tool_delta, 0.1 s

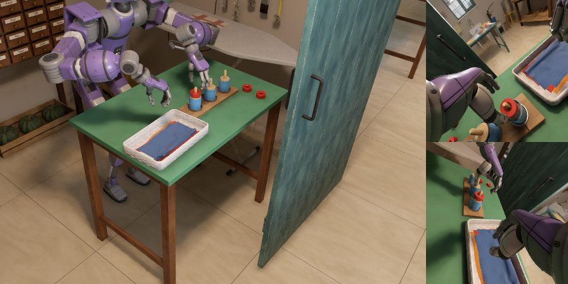R -175 901 1411, 0 100 0, 96 0 29, 21, tips 15 29 124, 21 64 125, 4 65 125, -13 65 122. L -21 907 1591, -1 100 -1, -70 0 72, 61, tips 15 -9 125, 24 -84 125, 6 -84 126, -10 -40 66. Base. Camera 1853, 3 61 79, 100 -5 0

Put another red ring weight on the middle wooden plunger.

R500500500500500500501t500499500i500500500m500500500r500500500 L478482491500500496501t500500500i500500500m500500500r500500500 B500500500
